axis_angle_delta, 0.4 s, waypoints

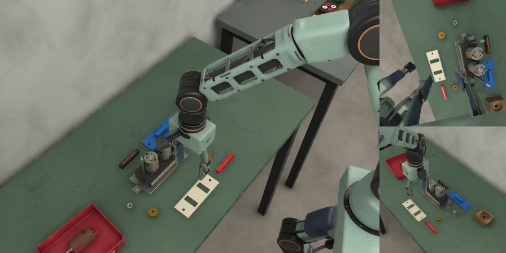R 493 17 990, 1 0 -100, 93 -36 1, 66. Base. Camera 333 531 1841, 19 -59 -79, -95 -31 1

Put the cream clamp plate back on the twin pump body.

position: -2.4 1.5 -7.7; rotation: 0.39 0.92 -0.05 0.4
base: 0.0 0.0 0.0
